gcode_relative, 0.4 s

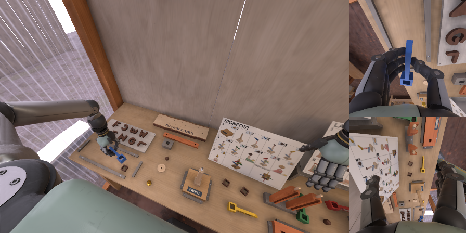R 504 -355 357, -6 0 -100, -100 -4 6, 126, tips 0 -75 145, 23 74 147, 0 74 147, -23 74 147. L 360 522 120, -11 -10 -99, 95 -31 -7, 6, tips 0 13 144, 23 -11 146, 0 -10 147, -23 -10 146. Base. Camera 129 32 833, 64 26 -73, 37 -93 0

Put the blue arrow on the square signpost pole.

T1 G91 G1 X0.0 Y-0.3 Z-0.1
T2 G91 G1 X-1.7 Y-104.3 Z49.0 A0.2 B0.4 C5.2 S0.0
